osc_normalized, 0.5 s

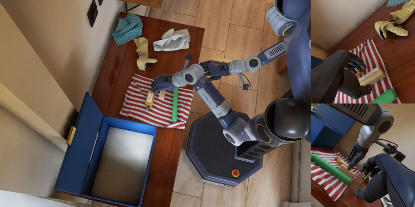R 310 -75 99, 61 19 -77, 73 23 64, 44, tips 15 18 124, 21 76 125, 4 76 125, -13 77 122, -28 79 109. L 468 -16 55, 0 0 -100, -100 -4 0, 41, tips 15 -18 124, 21 -75 125, 4 -75 125, -12 -75 122, -28 -78 109. Base. Camera 402 538 1233, 7 -37 -93, -97 -23 2

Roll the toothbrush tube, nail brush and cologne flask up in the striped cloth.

[0.000, 0.000, 0.000, 0.000, 0.000, 0.000, 0.08, 0.000, 0.000, 0.000, 0.000, 0.000, 0.000, 0.000, 0.000, 0.000, 0.000, 0.000, 0.000, 0.000, 0.000, 0.000, 0.001, 0.003, -0.061, 0.000, 0.000, 0.000, 0.59, 0.005, -0.075, -0.010, 0.000, 0.043, -0.004, 0.000, 0.024, -0.004, 0.000, 0.019, 0.000, 0.000, 0.026, 0.000, 0.000, 0.000, 0.000]
